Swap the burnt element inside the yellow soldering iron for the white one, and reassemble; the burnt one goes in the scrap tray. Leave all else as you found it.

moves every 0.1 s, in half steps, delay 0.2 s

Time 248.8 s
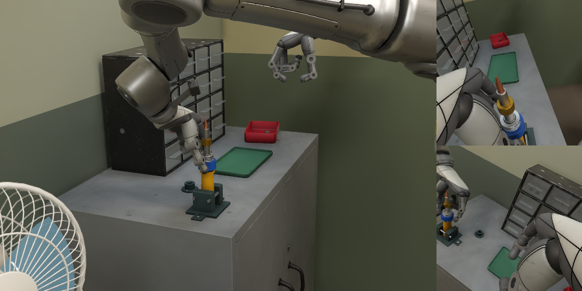C517 R542554554495597477403500523016t516528622i518574624m507547580r489543571e632517621 L491587508540592500501499400025t514478634i516420635m507453580r489457571e487489414

hold
hold
hold
L502498499500500500500
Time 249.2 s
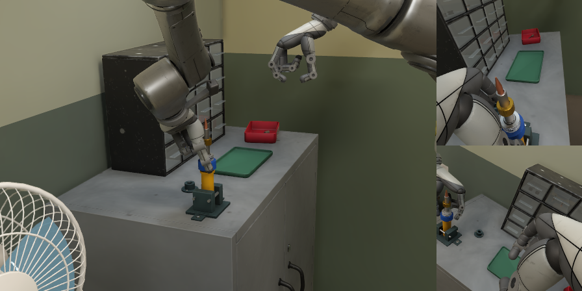C517 R542554554495597476403500523016t516528622i518574624m507547580r489543571e632517621 L492587508539592508519500402025t514478634i516420635m507453580r489457571e489483415

L502498499t500499500i500502500
Lt501496500i500505500
L502498499500502500500i500505500
Lt501496500i500505500
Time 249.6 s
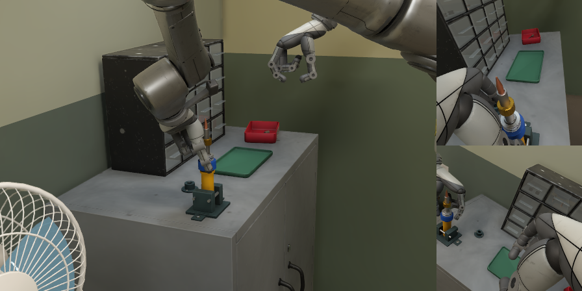C517 R542554554495597477403500523016t516528622i518574624m507547580r489543571e632517621 L491587508539592507519500402023t514477634i516422635m507453580r489457571e489483415

Lt500501500i500506500
Lt501486497i502515496m500500499r500500499
L504498498500502500500t503470491i505529490m500500497r500500497
Lt505458483i507539482m500500496
